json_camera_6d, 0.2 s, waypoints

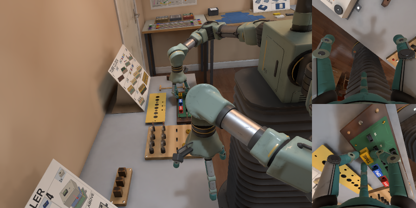R 132 -55 1323, 12 83 54, 39 46 -80, 29, tips 0 -22 146, 22 13 146, -18 10 145. L 136 190 660, 11 83 54, -91 -13 39, 142, tips 0 82 147, 71 -41 147, -71 -41 147. Base. Camera 732, -11 -83 -54
{"right": {"position": [0.132, -0.055, 1.323], "rotation": [0.913, -0.305, 0.273, 0.392, 0.462, -0.796], "gripper": 0.029, "thumb": [0.000, -0.022, 0.146], "index": [0.022, 0.013, 0.146], "middle": [-0.018, 0.010, 0.145]}, "left": {"position": [0.136, 0.190, 0.660], "rotation": [-0.390, 0.538, -0.747, -0.914, -0.126, 0.386], "gripper": 0.142, "thumb": [0.000, 0.082, 0.147], "index": [0.071, -0.041, 0.147], "middle": [-0.071, -0.041, 0.147]}, "base": [0.000, 0.000, 0.000]}

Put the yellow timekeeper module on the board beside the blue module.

{"right": {"position": [0.132, -0.057, 1.322], "rotation": [0.913, -0.304, 0.273, 0.392, 0.462, -0.796], "gripper": 0.033, "thumb": [0.000, -0.024, 0.146], "index": [0.022, 0.013, 0.146], "middle": [-0.021, 0.012, 0.146]}, "left": {"position": [0.136, 0.190, 0.660], "rotation": [-0.390, 0.539, -0.747, -0.914, -0.127, 0.386], "gripper": 0.142, "thumb": [0.000, 0.082, 0.147], "index": [0.071, -0.041, 0.147], "middle": [-0.071, -0.041, 0.147]}, "base": [0.000, 0.000, 0.000]}
